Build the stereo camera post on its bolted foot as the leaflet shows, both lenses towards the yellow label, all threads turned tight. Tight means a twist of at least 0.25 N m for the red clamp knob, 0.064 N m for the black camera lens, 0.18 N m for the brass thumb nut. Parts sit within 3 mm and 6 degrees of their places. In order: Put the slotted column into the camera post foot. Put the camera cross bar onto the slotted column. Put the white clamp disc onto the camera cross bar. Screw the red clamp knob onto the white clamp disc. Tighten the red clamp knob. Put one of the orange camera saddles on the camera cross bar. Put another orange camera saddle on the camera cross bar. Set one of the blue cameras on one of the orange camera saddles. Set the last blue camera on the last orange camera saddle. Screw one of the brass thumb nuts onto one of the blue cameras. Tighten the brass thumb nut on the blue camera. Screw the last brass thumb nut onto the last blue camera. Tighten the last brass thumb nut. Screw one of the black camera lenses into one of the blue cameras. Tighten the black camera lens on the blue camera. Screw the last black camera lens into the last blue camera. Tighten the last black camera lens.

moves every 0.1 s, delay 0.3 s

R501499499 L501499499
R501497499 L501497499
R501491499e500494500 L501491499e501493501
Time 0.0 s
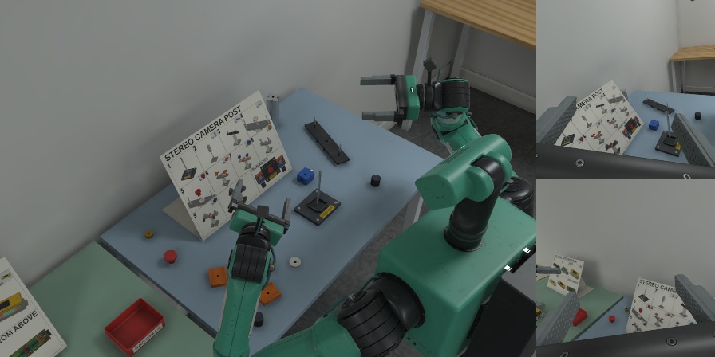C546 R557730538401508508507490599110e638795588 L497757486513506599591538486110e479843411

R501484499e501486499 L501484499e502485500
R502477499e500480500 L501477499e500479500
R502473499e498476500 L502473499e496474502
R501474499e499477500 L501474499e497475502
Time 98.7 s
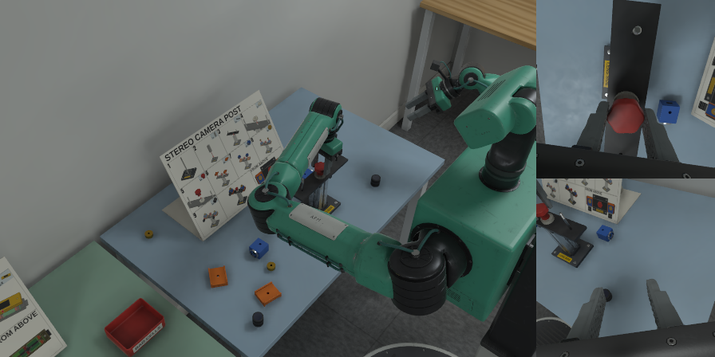C546 R610803613426567505506500600048e728789563 L539821569500600500430500571038e503769483

L500499499500553500500
L500499499500553500500
L500499499500553500500
L500499499500553500500
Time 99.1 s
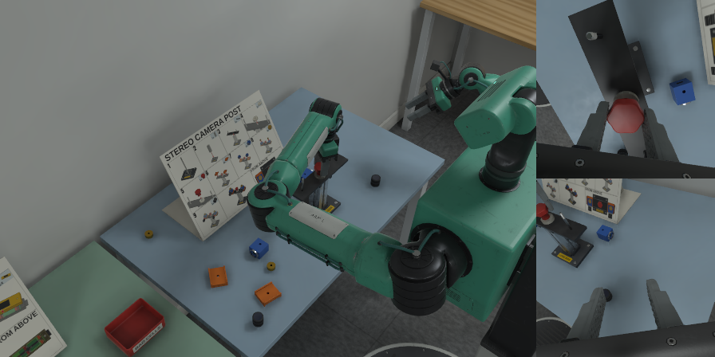C546 R610804613426567505506500600048e728789563 L539821569500600501485499599038e502766483

L500500499500552500500
L500500499500553500500
L500500499500553500500
L500500499500553500500
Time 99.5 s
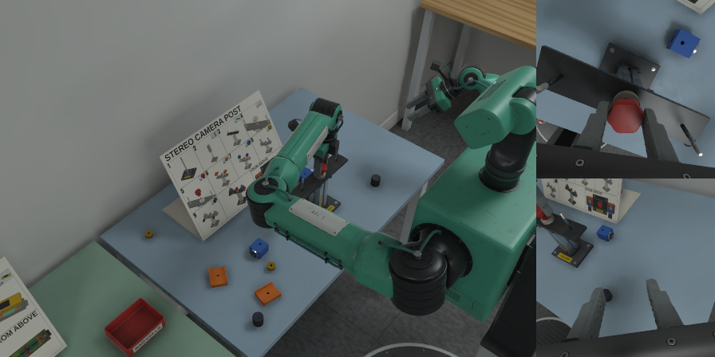C546 R610804613426567505506500600048e728789563 L539821569500600501562499579038e502763484

L500500499500553500500
L500500499500552500500
L500500499500553500500
L500500499500553500500
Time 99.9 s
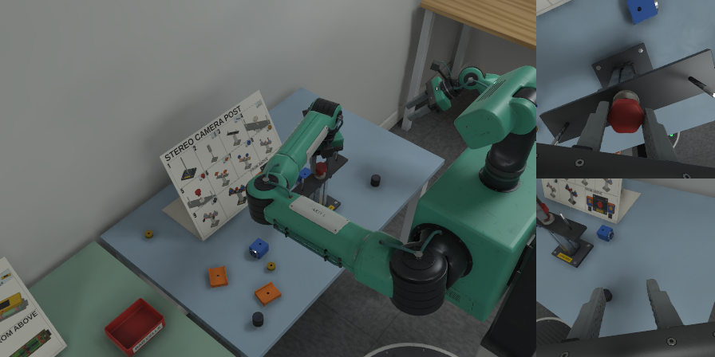C546 R610804613426567505506500600048e728789563 L539821569500600501600500510038e501761484

L500500499500552500500
L500500499500553500500
L500500499500553500500
L500500499500553500500
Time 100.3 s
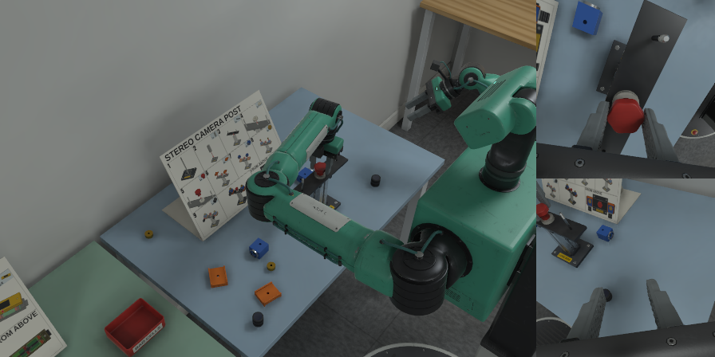C546 R610804613426567505506500600048e728789563 L539821569500600501576501435038e501759484

L500500499500552500500
L501500499499553500500
L500500498499553500500
L500500498499553500500
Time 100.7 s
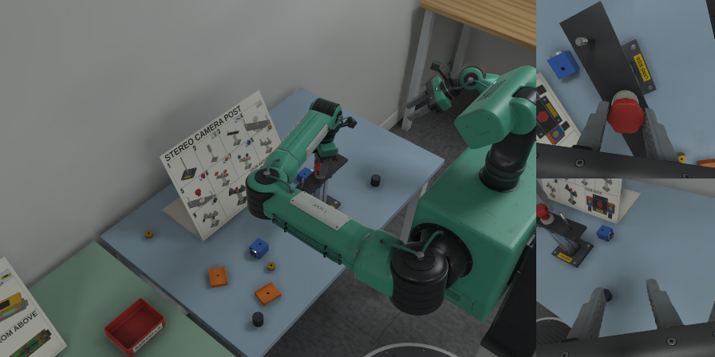C546 R610804613426567505506500600048e728789563 L539821569500600501506501400038e501757484

L500500498499552500500
L500500498499553500500
L500500498499552500500
L500500498500552500500
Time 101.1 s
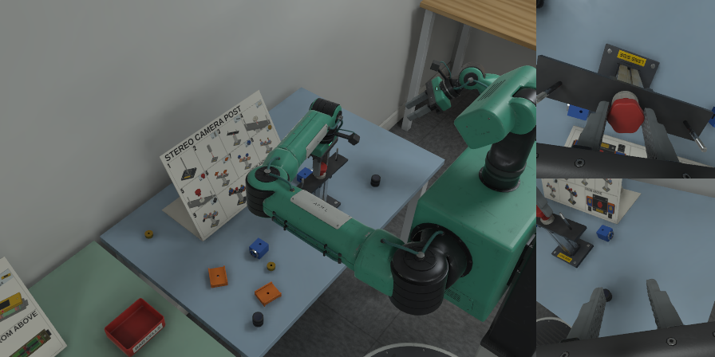C546 R610804613426567505506500600048e728789563 L539821569500600501432501427038e501756484

L500500498500550500500
L500500498500531500500
hold
hold
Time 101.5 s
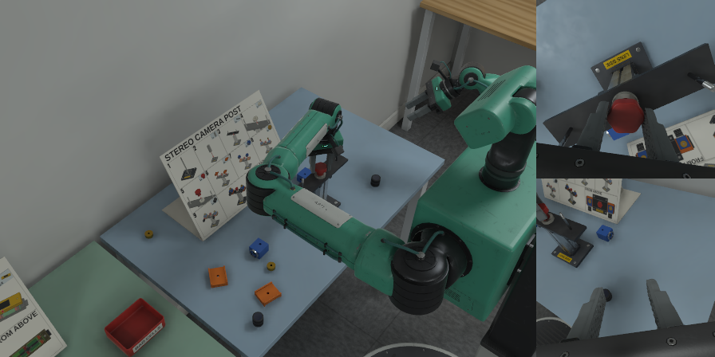C546 R610804613426567505506500600048e728789563 L539821569500600501400500498038e501755484

L500500498500500500500
hold
L500500498500500500512
hold
hold
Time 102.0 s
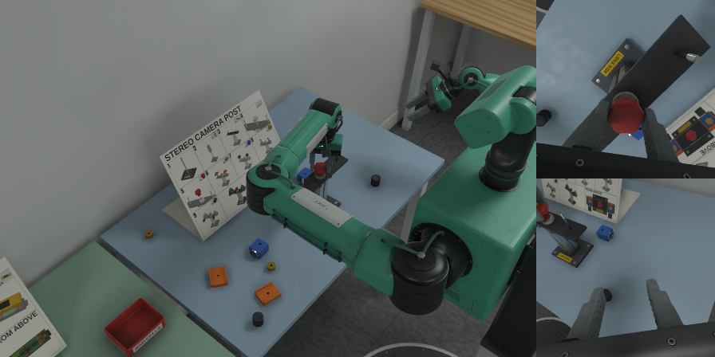C546 R610804613426567505506500600048e728789563 L539821569500600501401500516038e501755484

hold
L500498499500496500500
L500498499500478500500
L501499498500458500500
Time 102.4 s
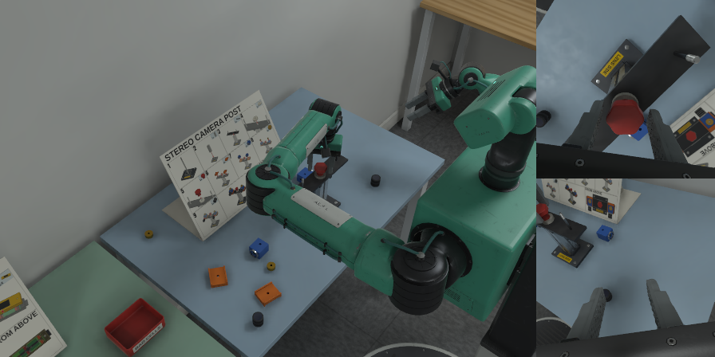C546 R609804613426567505506500600048e728789563 L539821569500600501401500516050e501755484

L501499498500450500500
L500499499500449500500
L500499499500448501500
L500499498500449501500
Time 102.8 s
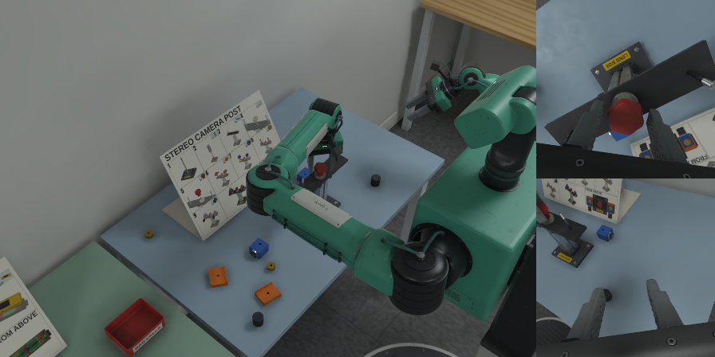C546 R610804613426567505506500600048e728789563 L539821569500600500406500465050e501755484

L500499498501449500500e501506501
L500499499501449500500
L500499499500449500500
L500499498500449500500
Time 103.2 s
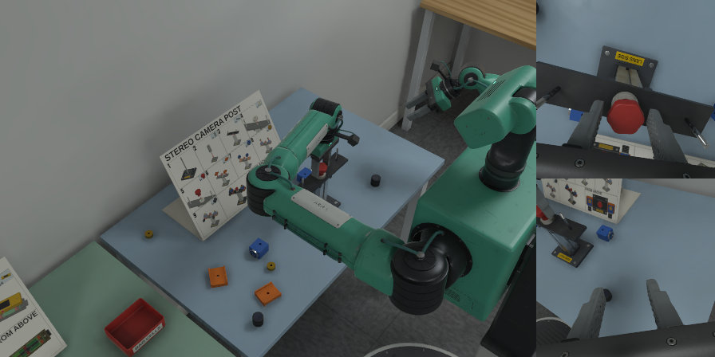C546 R610804613426567505506500600048e728789563 L539821569500600500459500409050e501756484

L500499498500448500500
L500499498500448500500
L500499499500449501500
L500499499501449501500
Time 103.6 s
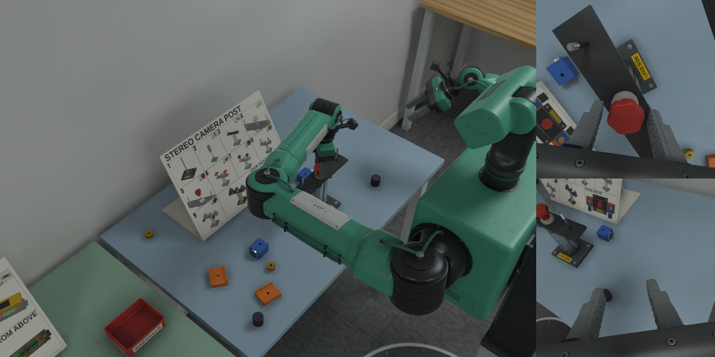C546 R610804613426567505506500600048e728789563 L539821569500600500536500407050e501758484

L501499499501449500500
L500499498500449500500
L500499498500449500500e503508502
L500499499500449500500
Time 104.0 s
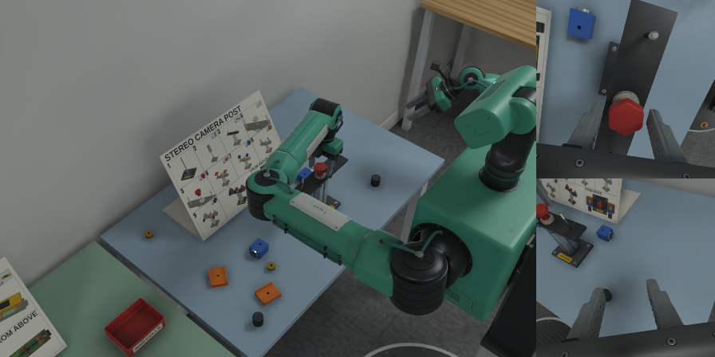C546 R610804613426567505506500600048e728789563 L539821569500600501591500459050e501759484

L500499499500448500500
L500499498500449501500
L501499498500449501500
L501499499500452500500
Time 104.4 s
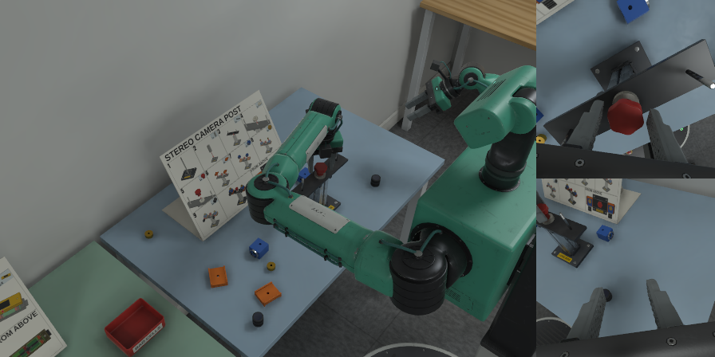C546 R610804613426567505506500600048e728789563 L539821569501600500593499536050e501762484

L500499499500467500500
L500499498500483500500
hold
hold
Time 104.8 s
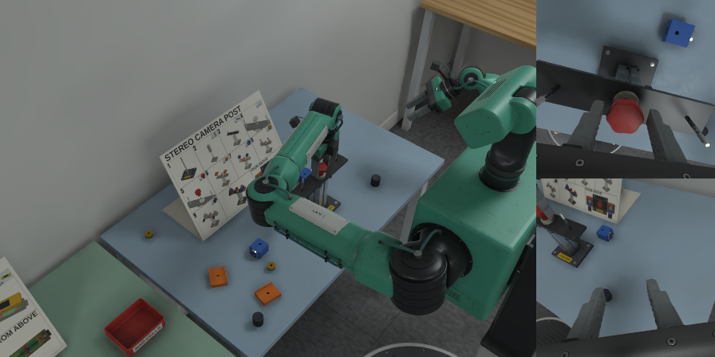C546 R610804613426567505506500600048e728789563 L539821569500600500551500586050e502764484

hold
L500499499500500500476
hold
hold
hold
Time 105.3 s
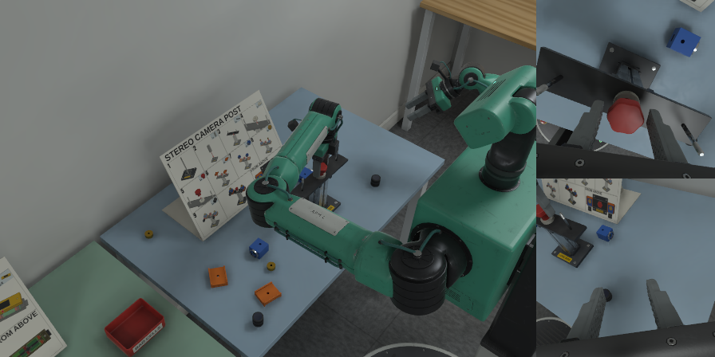C546 R610804613426567505506500600048e728789563 L539821569500600500546500589050e502764484

L500499499501512500500
L500499499501533500500
L500499499501548500500
L500499499501552500500
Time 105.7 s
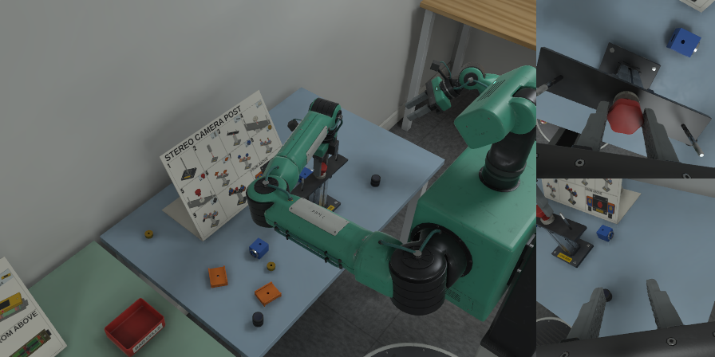C546 R610804613426567505506500600048e728789563 L539821569500600500548500588038e502764484

L500499499500552500500
L500499499500553499500
L500499499500552499500
L500499499500552499500
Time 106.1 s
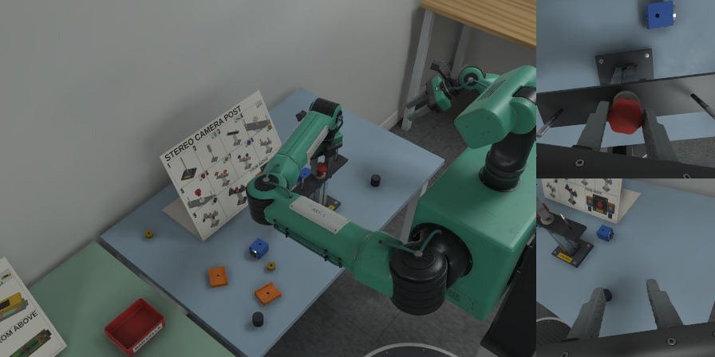C546 R610804613426567505506500600048e728789563 L539821569500600500594500535038e502761484

L500499499500553499500
L500499499500553499500
L500499498500553499500
L500499498500553499500
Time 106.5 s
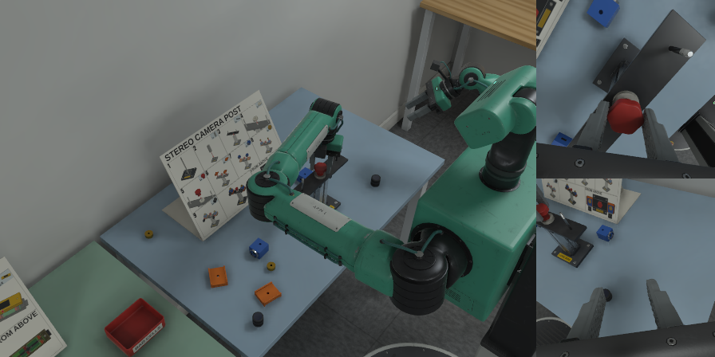C546 R610803613426567505506500600048e728789563 L539821569499600500590501457038e501759484

L500499498500553499500
L500499498499552500500
L500499498499550500500
L500499498499543500500
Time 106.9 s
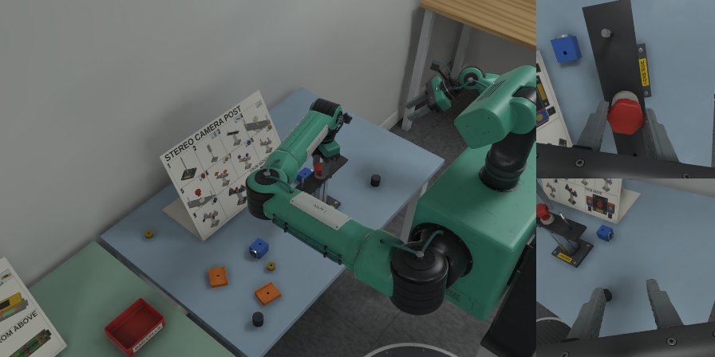C546 R610804613426567505506500600048e728789563 L539821569500600501531501405038e501758484

L500499498499538500500
L501499498500535500500
L501499498500527500500
L500499498500514500500
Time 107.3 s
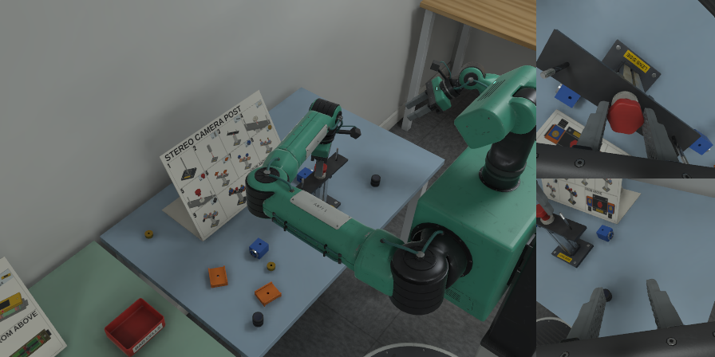C546 R610804613426567505506500600048e728789563 L539821569500600501464501407039e501756484

hold
hold
hold
hold
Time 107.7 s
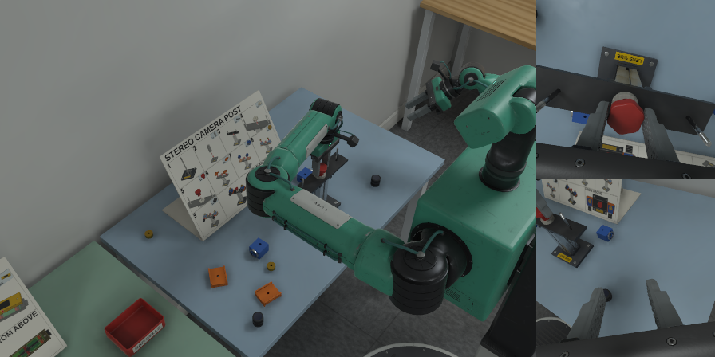C546 R610804613426567505506500600048e728789563 L539821569500600501438501422038e501756484

L500499498500501500516
hold
hold
hold
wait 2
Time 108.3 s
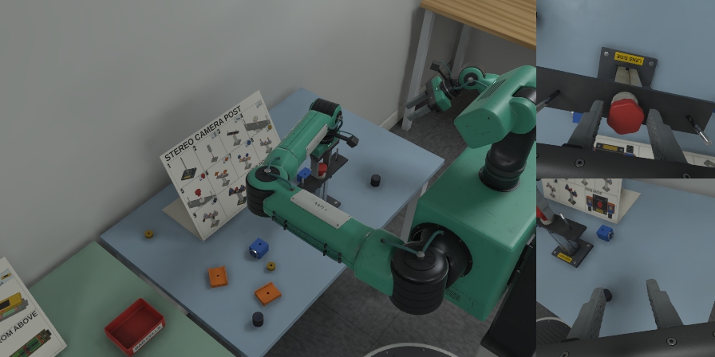C546 R610804613426567505506500600048e728789563 L539821569500600501437501422054e501756484

L500496499
L500491499
L499484496501499500500
L497479491502495500500
L493479482504490501513
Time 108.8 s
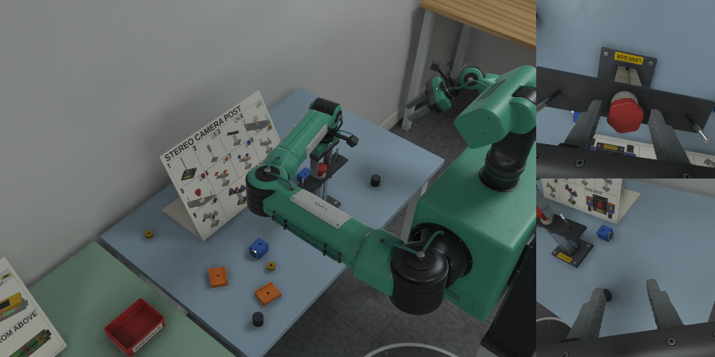C546 R610804613426567505506500600048e728789563 L539820569500600500437500422054e501755484

L488485473506484501500
L484491468507480500500
L482495465508478499500
L480497463509476498500
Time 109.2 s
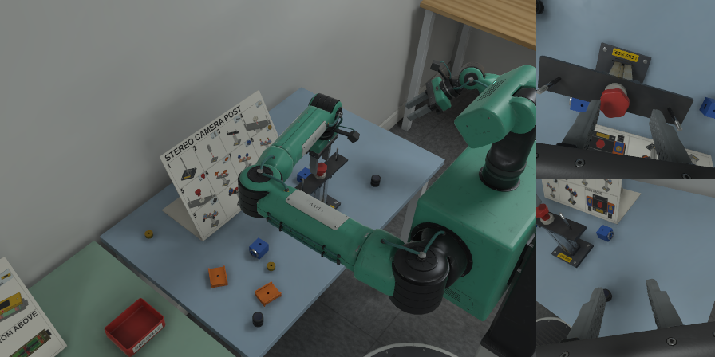C546 R610804613426567504506500600048e728789563 L536812562498600507450505414067e493751476

L478499461510474497500
L476501460510473497500
L473504460510473496500
L472506461511473494500
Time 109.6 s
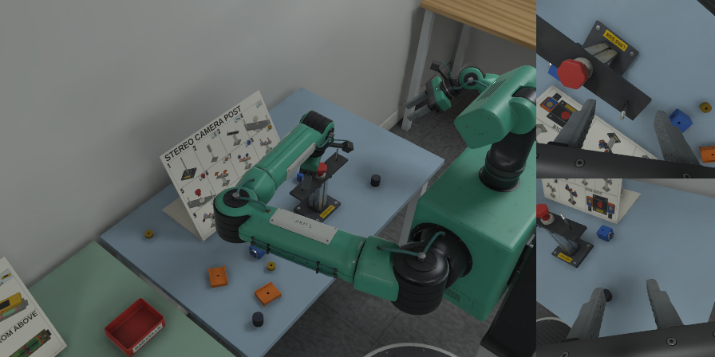C546 R610804613426567505506500600048e728789563 L527811547497598520484519403067e482752456

L471508462511473493500
L469509462511473493500
L469511463512474492500
L469514464512474490500
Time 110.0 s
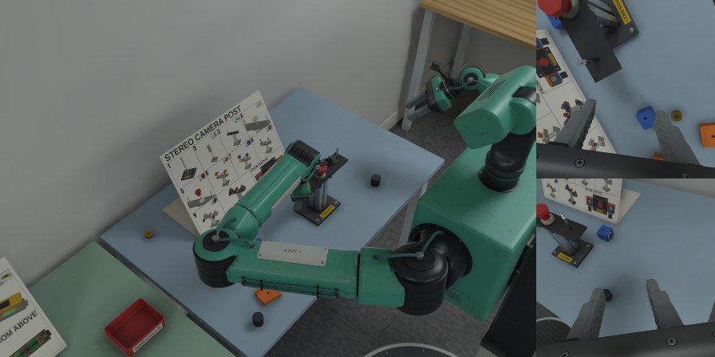C546 R610804613426567505506500600048e728789563 L514813530494594534527534410067e474758429

L468515466512475489500
L467517468513475489500
L466520469513475488500
L466522471513476487500
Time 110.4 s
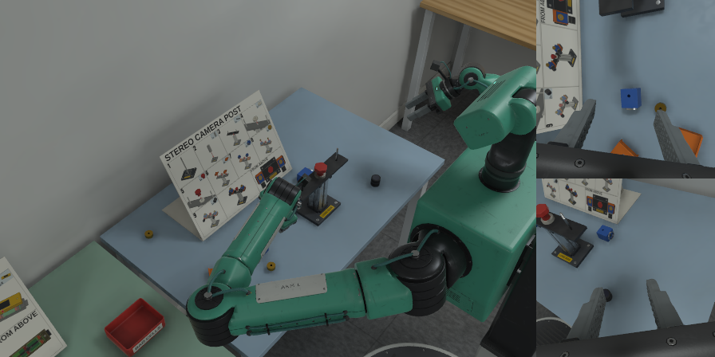C546 R610803613426567505506500600048e728789563 L500819514491588547564542435067e476764401

L465524474514476486500
L465526477514477485500
L466528480514478484500
L467530485514479484500e510507484
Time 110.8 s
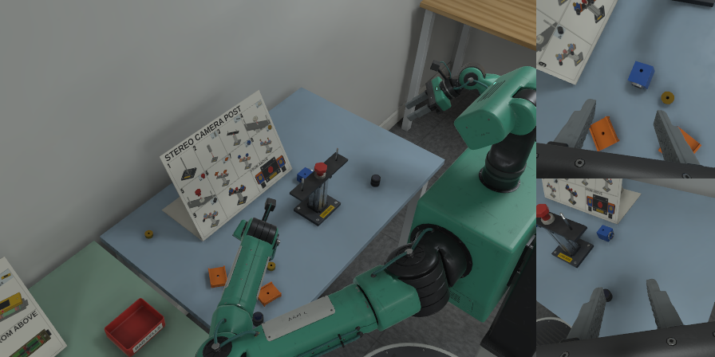C546 R610803612426567505506500600048e728789563 L484829502487579560589535473067e483768378

L468532488514480483500
L474527492511484486500
R501499499 L483519496508489490500
L491510499505494494500
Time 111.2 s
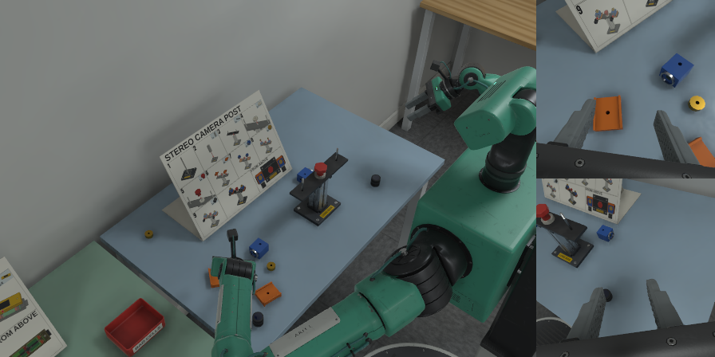C546 R609803612426567505506500600048e728789563 L469843495485568572599512509067e488772370

L497503499
L500500499
hold
hold
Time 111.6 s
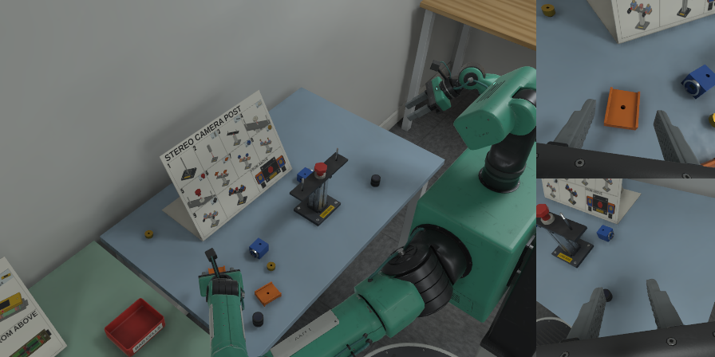C546 R609803612426567505506499600048e728789563 L464848494484564575598501520067e489774370

hold
L501499500
L501499501
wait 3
L501504503
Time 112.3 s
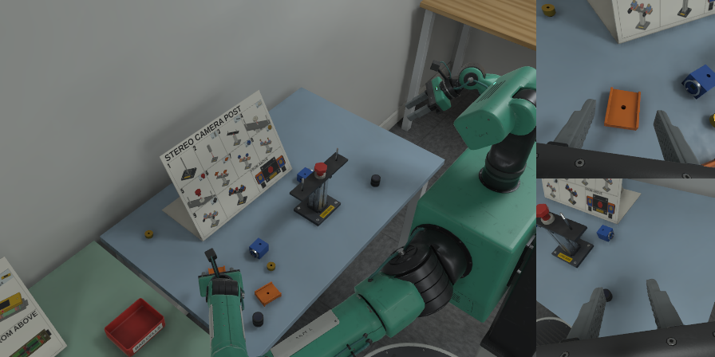C546 R610803612426567505506500600048e728789563 L464848494484564575598501520067e489775370

L500509507
L498515512500499500500
L497519515
L497520514
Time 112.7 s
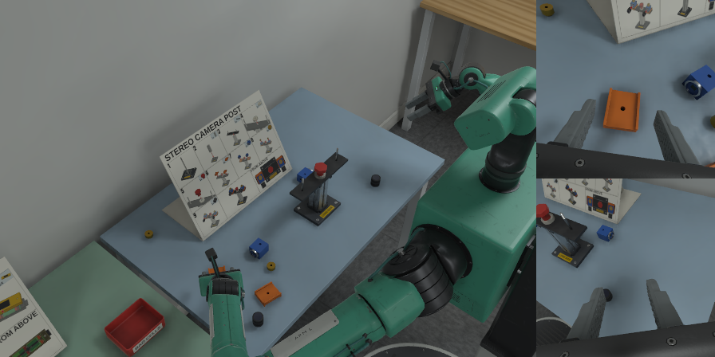C546 R610803612426567505506499600048e728789563 L464851496484564575598501520067e489777372

L498516509
L500511504
L500506501
L500502500
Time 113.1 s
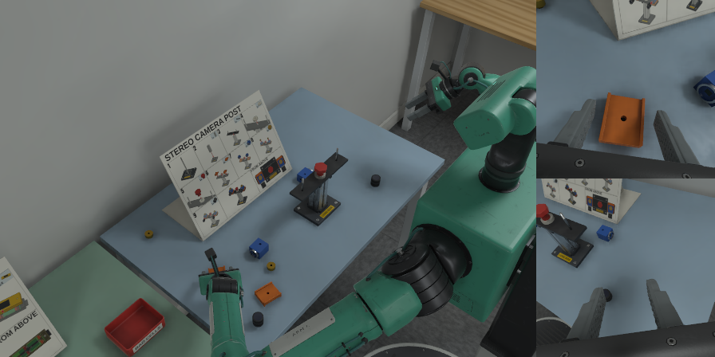C546 R609803613426567505506500600048e728789563 L462859502484564575598501520067e488784378

hold
L501499499501500500460
L501499499501500500460
L500499499500500500460
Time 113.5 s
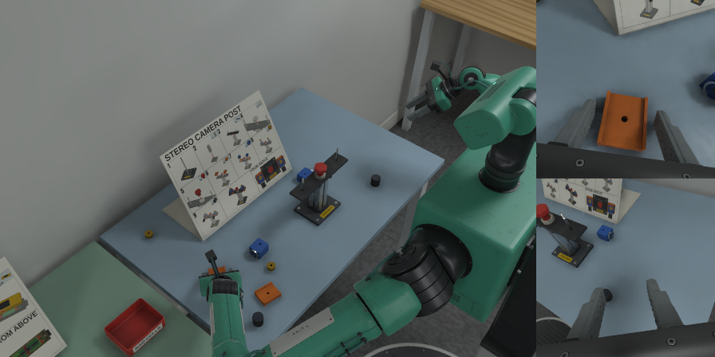C546 R610803612426567505506500600048e728789563 L462861502484564575598501520067e488785379

L500499500500500500460
L501499500500500500490
L501499499500500500490
L501499499500500500490
